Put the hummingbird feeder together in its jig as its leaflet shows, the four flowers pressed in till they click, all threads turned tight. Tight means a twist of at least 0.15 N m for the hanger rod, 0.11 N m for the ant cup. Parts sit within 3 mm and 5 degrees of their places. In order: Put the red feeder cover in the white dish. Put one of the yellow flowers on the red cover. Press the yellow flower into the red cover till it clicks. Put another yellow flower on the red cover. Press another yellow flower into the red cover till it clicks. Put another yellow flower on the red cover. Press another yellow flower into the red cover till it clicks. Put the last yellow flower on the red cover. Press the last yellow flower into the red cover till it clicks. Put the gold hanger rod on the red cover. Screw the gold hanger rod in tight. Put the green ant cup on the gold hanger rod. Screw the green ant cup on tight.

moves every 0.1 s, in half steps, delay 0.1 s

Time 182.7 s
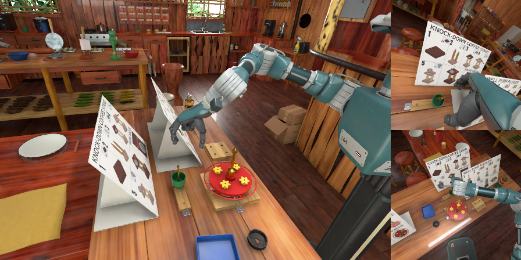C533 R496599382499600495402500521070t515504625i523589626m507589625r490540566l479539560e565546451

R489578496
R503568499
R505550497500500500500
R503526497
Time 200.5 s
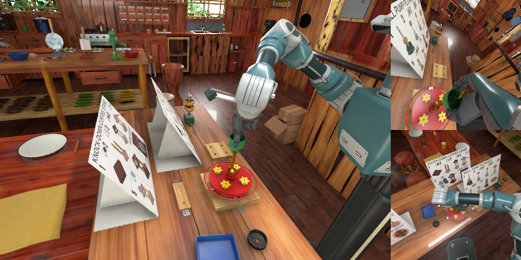C533 R536592383499600500532500595045t516516624i524576625m506577625r490542556l478542551e570524426

R504504495499612497500
R503504497499612497500e492516525
R503504497496610499500t499518497m500491499r500501499
R504504495498610499500
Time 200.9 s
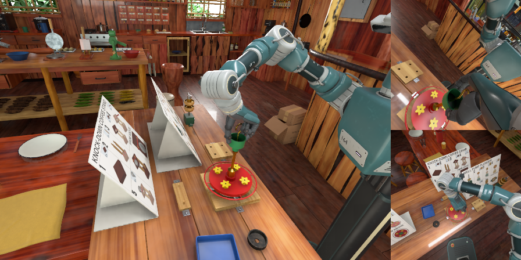C533 R537592383500600501591499541045t517516624i524576625m506577625r490542556l478542551e567528427

R502502494498610499500e504518583
R502502494498612499500e511520599
R501502496496612499500
R502502494497610501500
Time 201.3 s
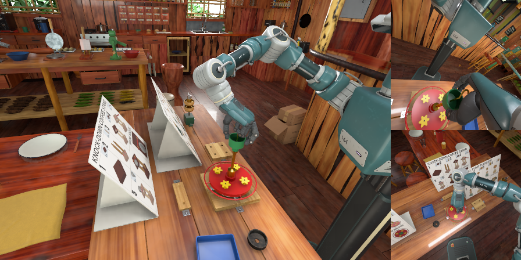C533 R537592383500600501588500452045t516516624i524576625m506577626r490543556l478542551e571529448

R502502494497608501500t500512499i499494500m500494499
R502502494498598499500t500503500i500499500m500499500
R501502496498578499500t501500500i500501500m500501500
R499502496497544501500t501499500i500502500m500502500
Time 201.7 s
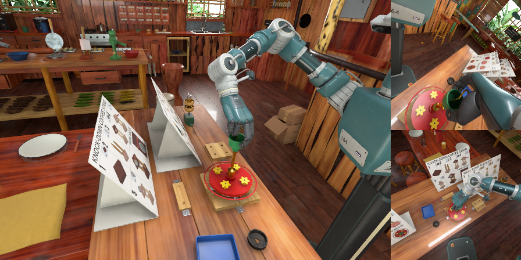C533 R537592383501600501532500405047t515514625i524576626m506577626r490543556l478542551e582522461

R501500496t501499500i500503500m500502500
Rt500498500i500503500m500503500
R503498497500500500500t500495500i500507500m500506500r500499502l500499501
Rt499495500r500498506l501497503
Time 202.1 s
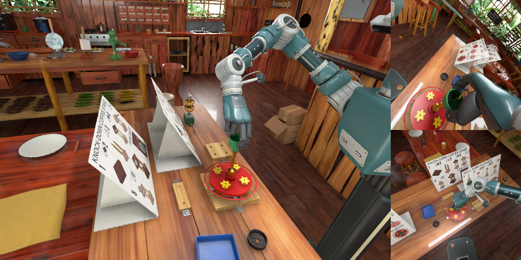C533 R537593383500600500520500402053t516512625i524579625m506580626r490543556l478542551e583521462

Rt500497500r500499504l500499504
R501500498500492500500t499500500r500497504l500499503
R500500500502466501500t500501500r500499505l501499505
R501500498501436503500
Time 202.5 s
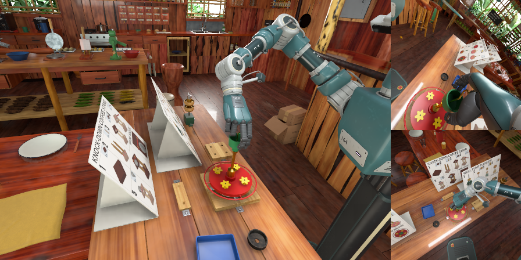C533 R537592383501600500522499402061t515508625i524584626m507584626r490541560l478540554e583521462

R501500496499412502500l501500504
R501502498500396500500r500500502l500500502
R503502499500390500500r500500501
R503500497500390500500
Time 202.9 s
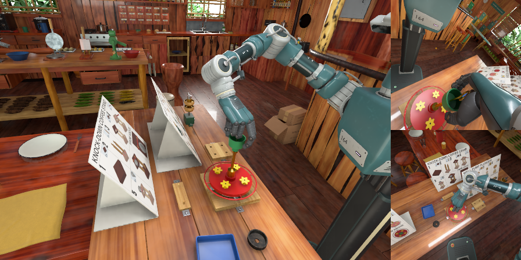C533 R537593383500600500574500432060t515509625i524584626m506584626r490540565l479539559e572530453

R503500497502390501500e468520413
R503500497502390501500
R503500497501388503500
R503502499501388503500e496492442
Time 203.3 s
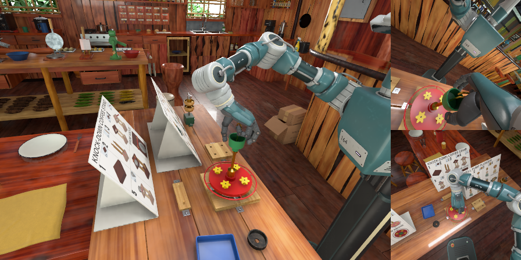C533 R537592383501600499598500518060t515509625i524584626m506584626r490540566l479539560e565535433

R503500499501390503500e508472450
R503498497501390503500e520454458
R503498497501388503500e523454476
R503498497501388503500e528450491
